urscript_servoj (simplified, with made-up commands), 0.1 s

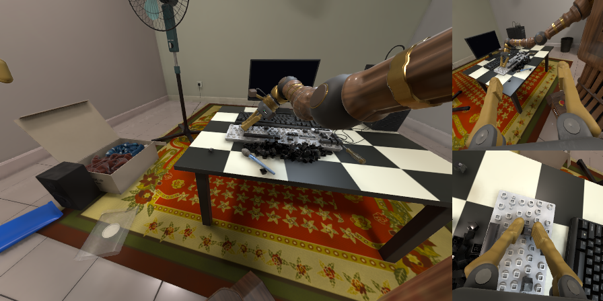R joints 50 19 -144 40 -154 -85 95, 599 -440 449, 48 47 -74, 72 -70 2, 15. L joints 115 33 30 86 38 -72 57, 453 104 691, -20 -97 -12, -98 19 12, 100. Torso joints 32. Camera 139 -48 699, 71 -46 -53, -54 -84 0
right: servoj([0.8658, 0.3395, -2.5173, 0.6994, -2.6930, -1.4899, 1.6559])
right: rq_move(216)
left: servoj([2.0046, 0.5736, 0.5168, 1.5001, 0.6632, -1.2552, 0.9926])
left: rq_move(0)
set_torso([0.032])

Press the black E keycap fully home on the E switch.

right: servoj([0.8603, 0.3381, -2.5153, 0.7006, -2.6913, -1.4866, 1.6527])
right: rq_move(235)
